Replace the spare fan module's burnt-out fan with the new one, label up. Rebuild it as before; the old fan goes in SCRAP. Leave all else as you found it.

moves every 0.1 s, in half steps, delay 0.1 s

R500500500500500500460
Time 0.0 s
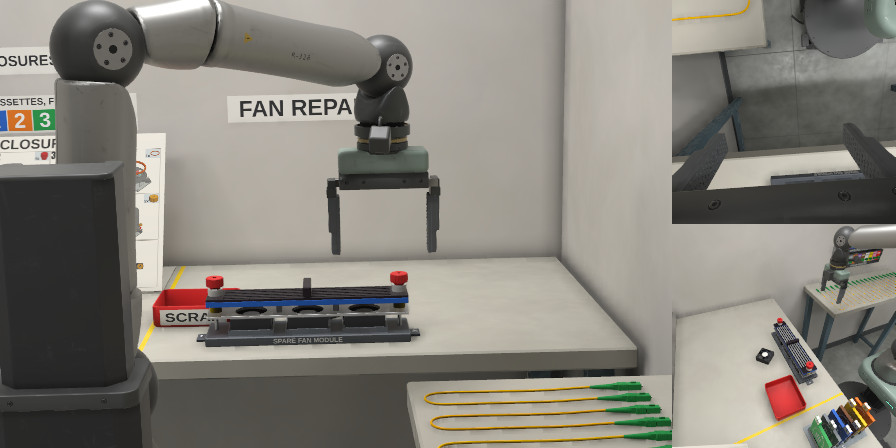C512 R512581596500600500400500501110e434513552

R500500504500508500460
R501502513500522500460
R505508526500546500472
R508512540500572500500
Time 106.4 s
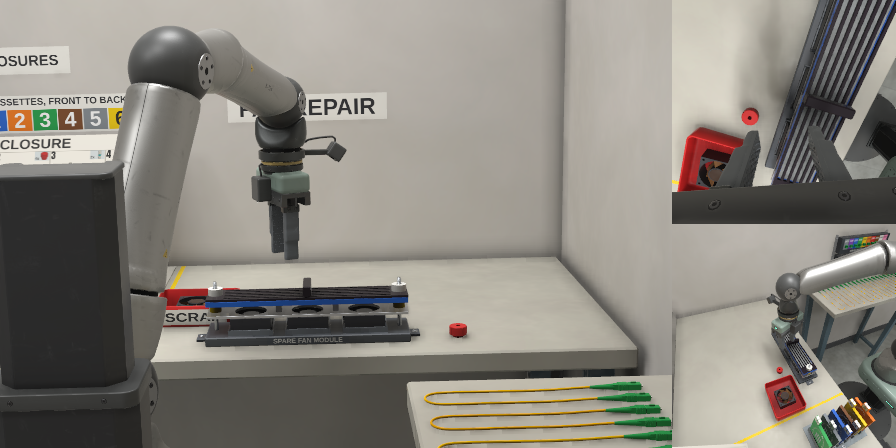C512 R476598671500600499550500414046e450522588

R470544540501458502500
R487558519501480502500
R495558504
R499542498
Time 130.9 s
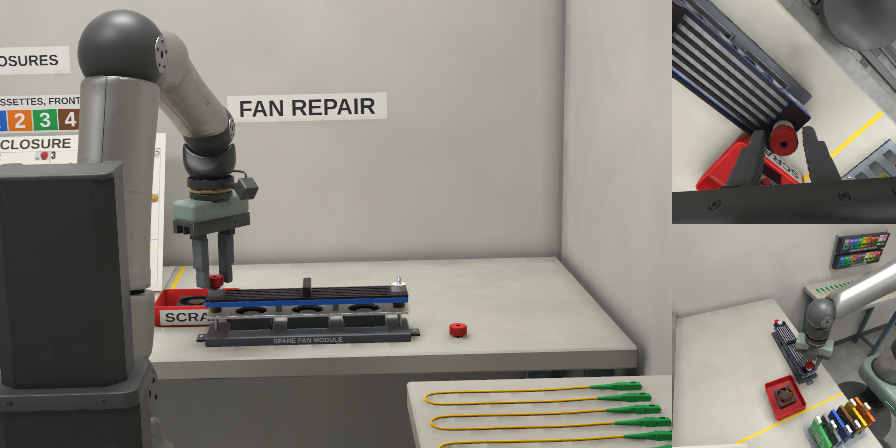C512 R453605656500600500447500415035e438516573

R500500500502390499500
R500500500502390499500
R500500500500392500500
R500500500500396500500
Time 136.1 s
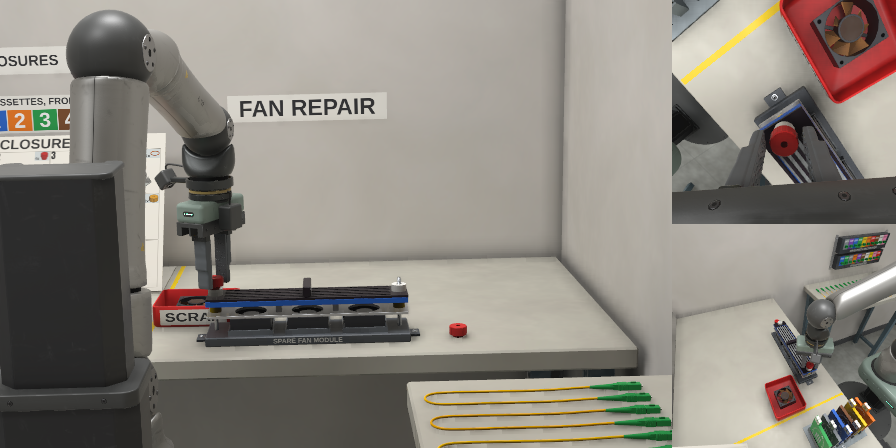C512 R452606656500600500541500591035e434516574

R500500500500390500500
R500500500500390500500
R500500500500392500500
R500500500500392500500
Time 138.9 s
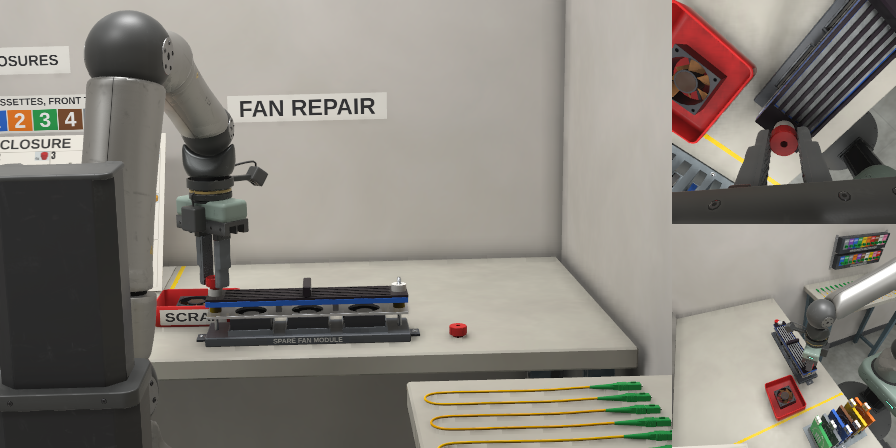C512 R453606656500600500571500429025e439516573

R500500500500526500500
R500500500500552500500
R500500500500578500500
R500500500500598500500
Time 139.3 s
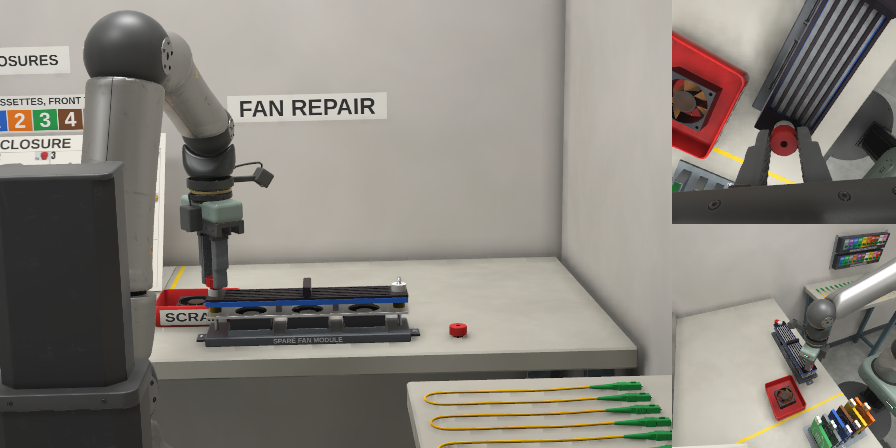C512 R453606656500600500540500409025e439516573

R500500500500608500500
R500500500500608500500
R500500500500608500500
R500500500500610500500
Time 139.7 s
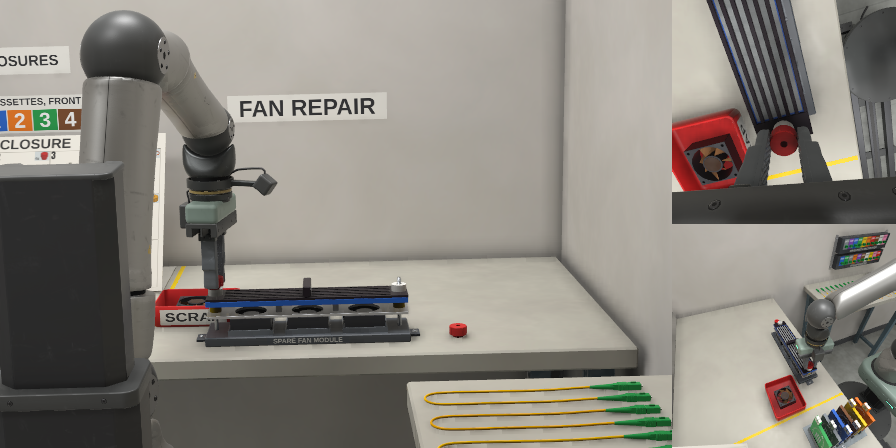C512 R453606656500600500461500408025e438516573

R500500500500610500500
R500500500500608500500
R500500500500608500500
R500500500500610500500
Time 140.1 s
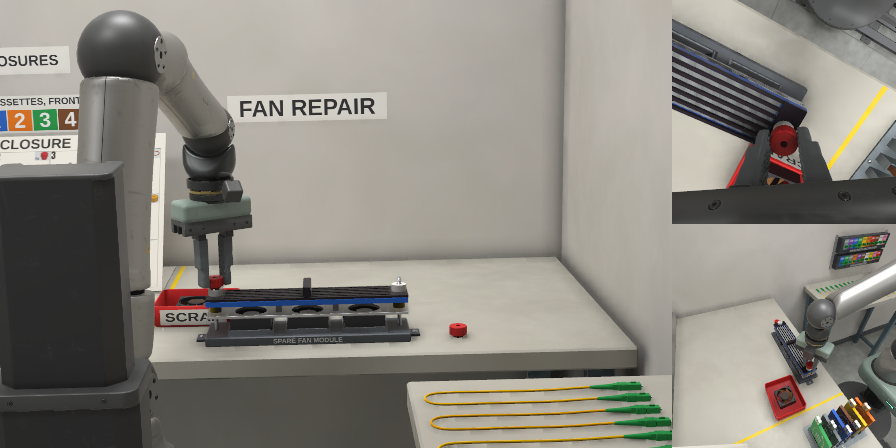C512 R453606656500600500406500467025e437516573

R500500500500610500500
R500500500500610500500
R500500500500608500500
R500500500500608500500
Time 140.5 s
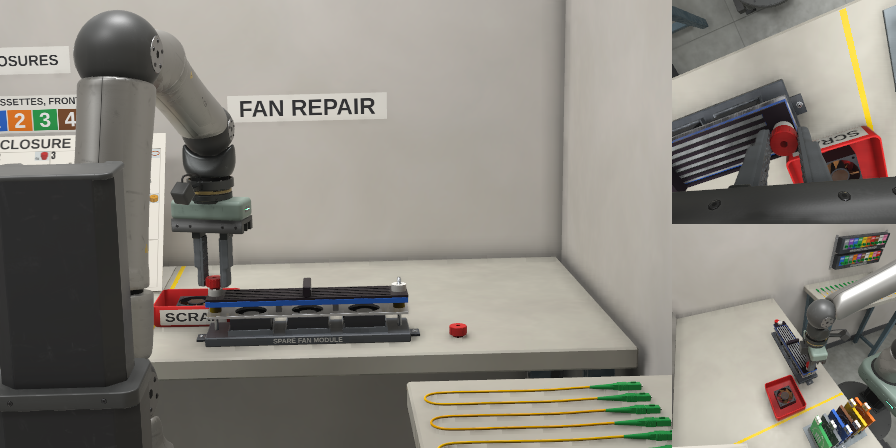C512 R453606656500600500408500538025e436516573

R500500500500610500500
R500500500500608500500
R500500500500608500500
R500500500500610500500
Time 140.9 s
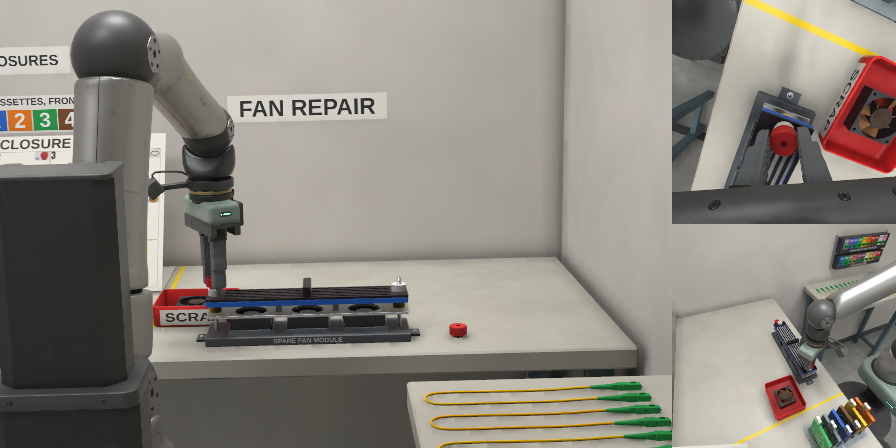C512 R453606656500600500475500597025e435516573

R500500500500610500500
R500500500500608500500
R500500500500608500500
R500500500500606500500
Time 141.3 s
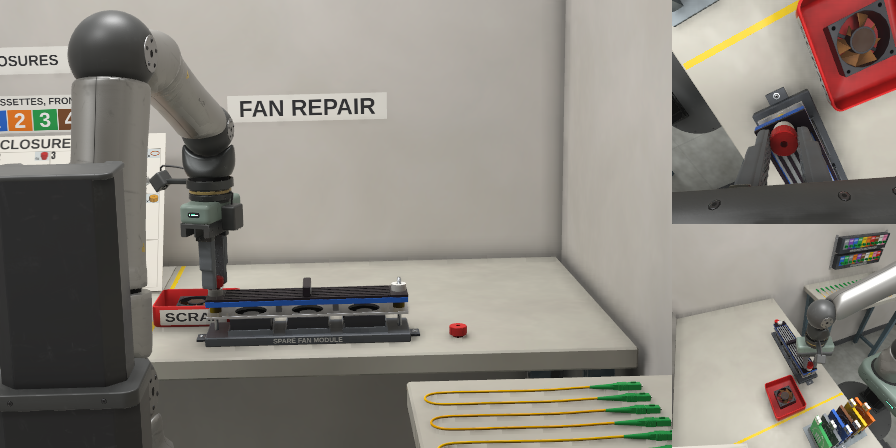C512 R453606656500600500555500584025e434516574

R500500500500590500500
R500500500500566500500
R500500500500536500500
hold
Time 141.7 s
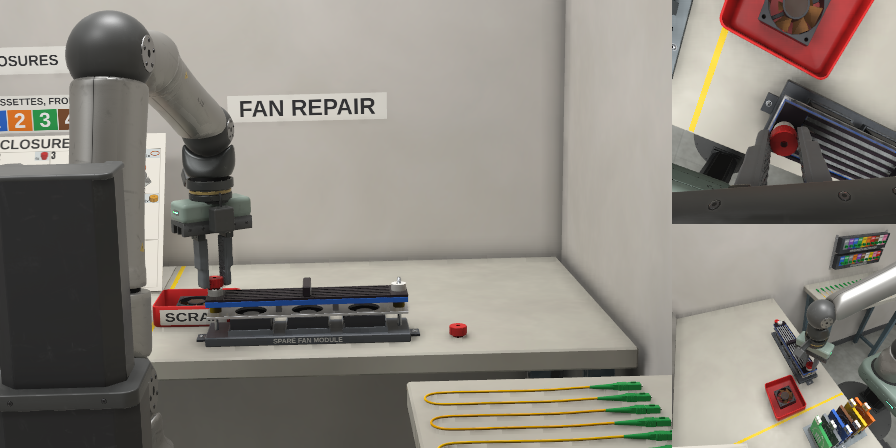C512 R453606656500600500588500548025e434516574

hold
R500500500500500500517
hold
hold
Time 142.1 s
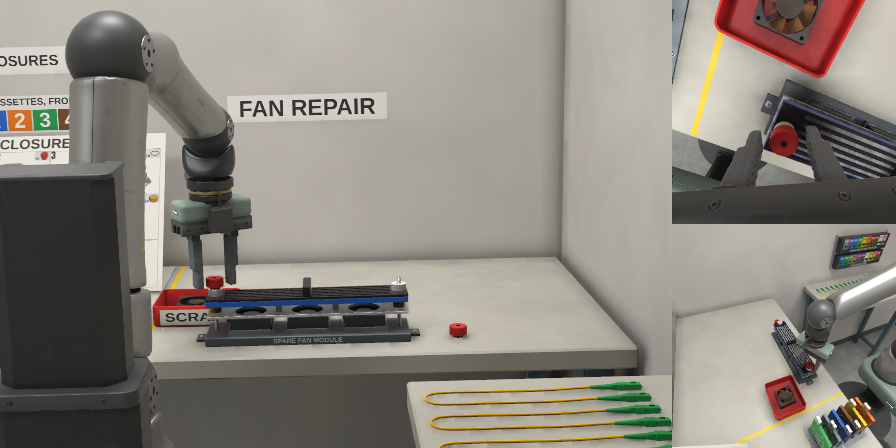C512 R453606656500600500589500546042e434516574

hold
R500498500
R500488500
R502476499500498500504
R508464498500488500500
R520460500500472500500
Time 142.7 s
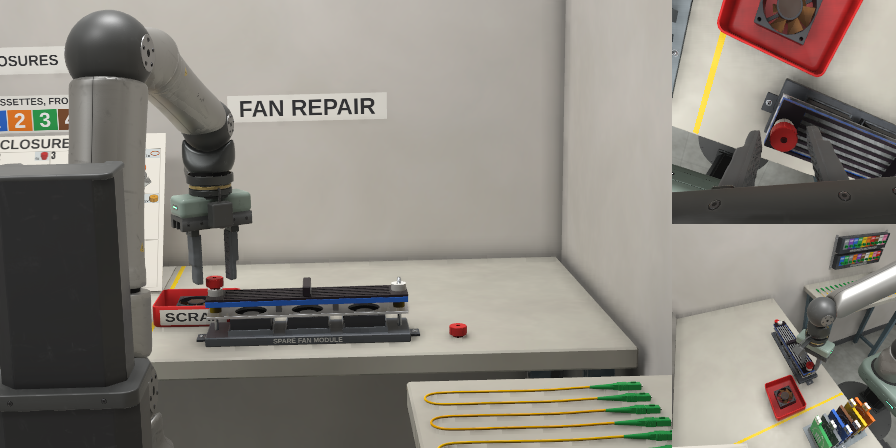C512 R453602656500600500588500547046e434515572

R539474498500444500500
R554492497500418500500
R565500497500404500500
R566500496500398500500
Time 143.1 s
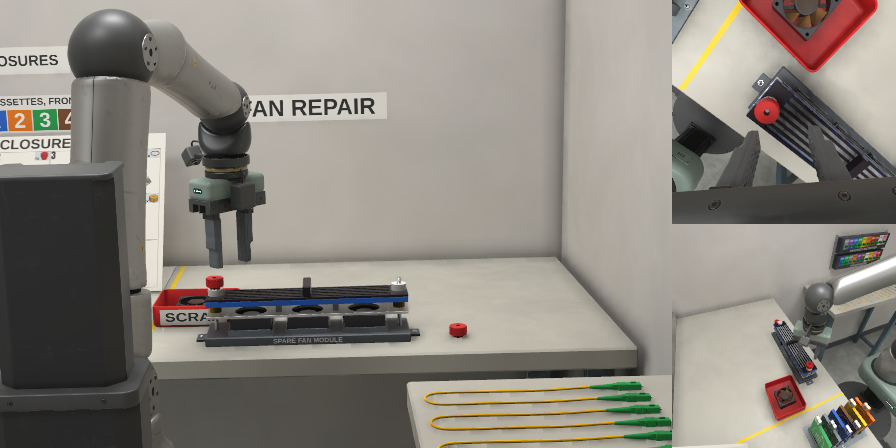C512 R461598656500600500563500578046e435515572

R566500496500398500500
R566500496500398500500
R566500496500398500500
R566500496499398498500
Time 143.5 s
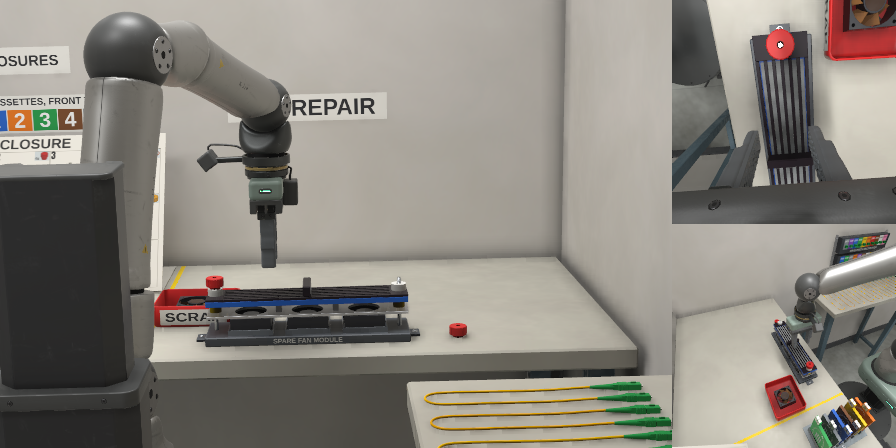C512 R475598655500600500491500600046e439516575

R566500494499396498500
R566500496500396500500
R566500496500398500500
R566502496500398500500e538510511
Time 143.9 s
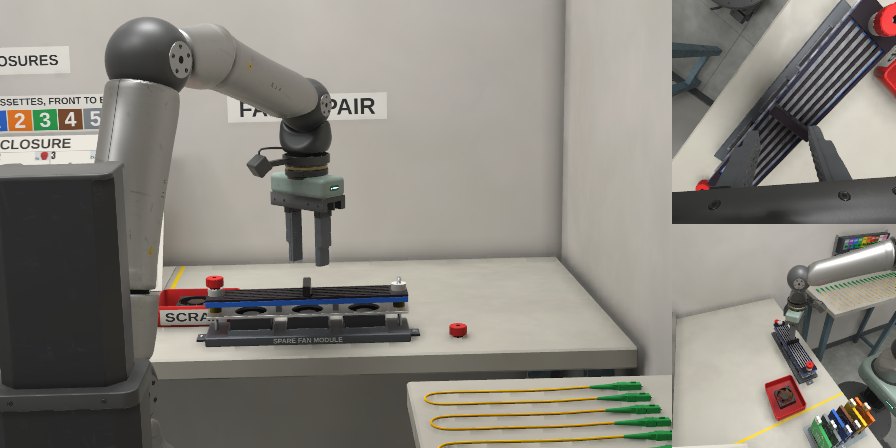C512 R490597654500600500424500564046e445518579

R568500495500398500500
R568500495500398500500
R565500497500396500500
R566500496502396499500
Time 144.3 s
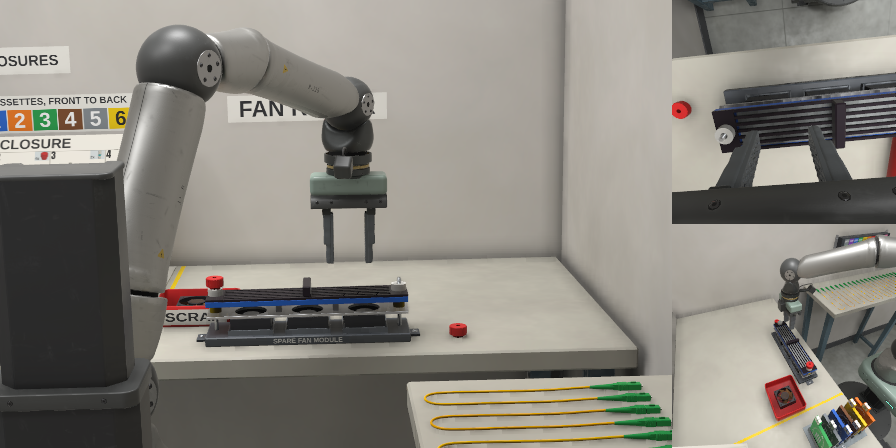C512 R505597653499600500400499493046e453521581

R566500496502398499500
R566500496499398498500
R566502496499398498500
R566502496500398500500
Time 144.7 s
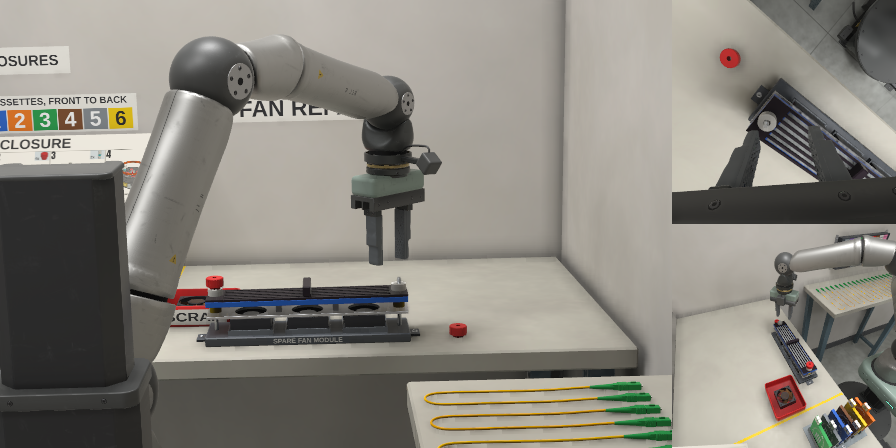C512 R521598652500600500442500418046e465526584

R568500495500398500500
R566502496500398500500
R564514495502400499500
R557530495502410499500
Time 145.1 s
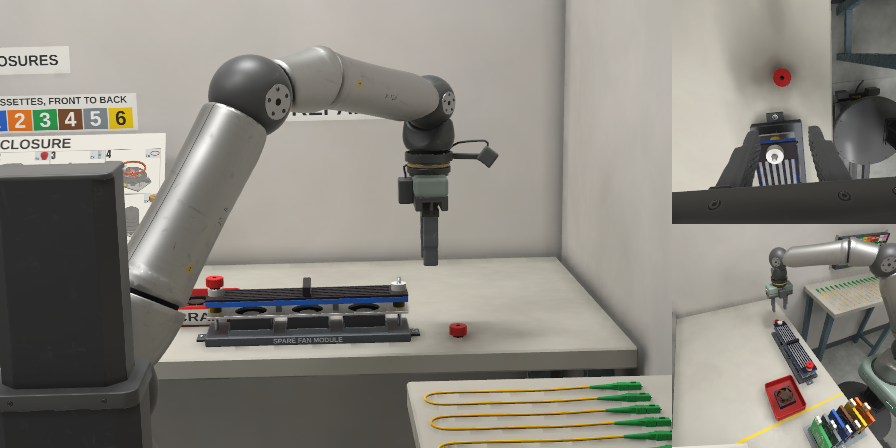C512 R534598651500600499507499400046e474530585

R537550498500442500500
R516564501500474500500
R504554500500492500500
R502534499
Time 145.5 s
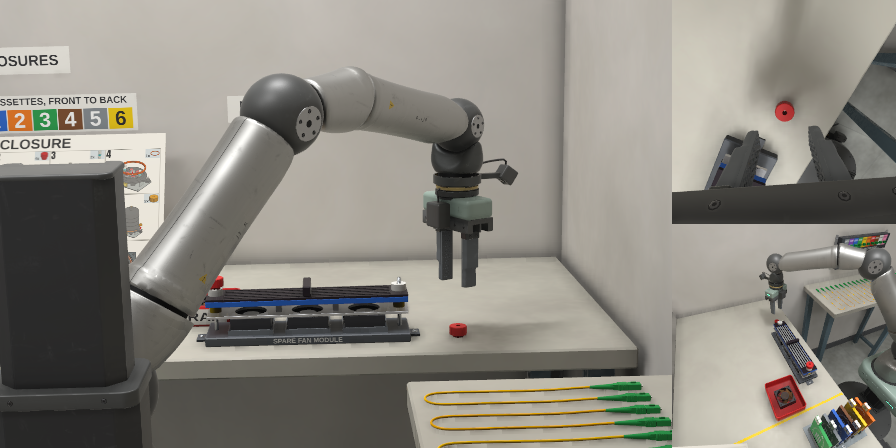C512 R543609651500600500551500414046e482536586

R500516500
hold
hold
hold
